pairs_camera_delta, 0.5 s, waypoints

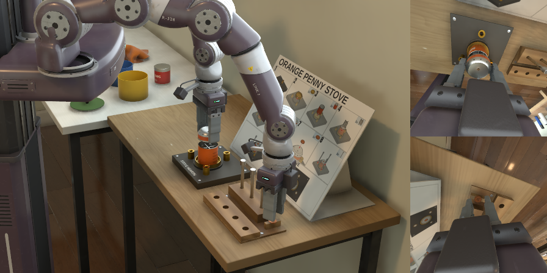R 157 171 1539, -2 90 44, -58 35 -74, 28. L 8 -10 1762, -1 90 43, 43 39 -81, 57. Base. Camera 877, 1 -90 -44

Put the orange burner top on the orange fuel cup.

R: position x=+0 y=+0 z=+0 | L: position x=-1 y=+12 z=+8 rotation rx=+0.0 ry=+0.1 rz=+0.0 grip=-10 | base forward=+0 left=+0 turn_left=+0.0
